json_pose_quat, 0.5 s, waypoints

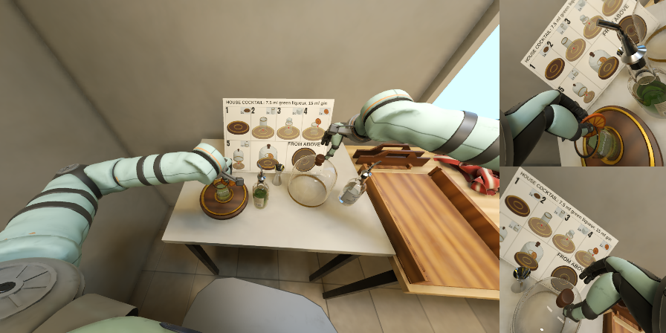R 534 -119 223, -1 18 -98, 100 4 0, 50, tips 13 8 104, 17 70 105, 3 70 105. L 438 173 124, 0 2 -100, -100 -9 -1, 0, tips 13 -33 104, 17 -45 105, 3 -45 105. Base. Head 13 43. Camera 120 18 565, 65 16 -74, 22 -98 -2
{"right": {"position": [0.534, -0.119, 0.223], "rotation": [0.068, -0.689, -0.719, -0.063], "gripper": 0.050, "thumb": [0.013, 0.008, 0.104], "index": [0.017, 0.070, 0.105], "middle": [0.003, 0.070, 0.105]}, "left": {"position": [0.438, 0.173, 0.124], "rotation": [0.009, -0.739, 0.674, 0.005], "gripper": 0.000, "thumb": [0.013, -0.033, 0.104], "index": [0.017, -0.045, 0.105], "middle": [0.003, -0.045, 0.105]}, "base": [0.000, 0.000, 0.000], "head": [0.218, 0.751]}

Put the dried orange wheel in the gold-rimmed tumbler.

{"right": {"thumb": [0.013, 0.008, 0.105], "middle": [0.003, 0.071, 0.105]}, "left": {"position": [0.438, 0.173, 0.116], "rotation": [0.009, -0.739, 0.674, 0.011], "thumb": [0.014, -0.043, 0.100], "index": [0.017, -0.038, 0.102], "middle": [0.003, -0.042, 0.103]}, "head": [0.217, 0.750]}
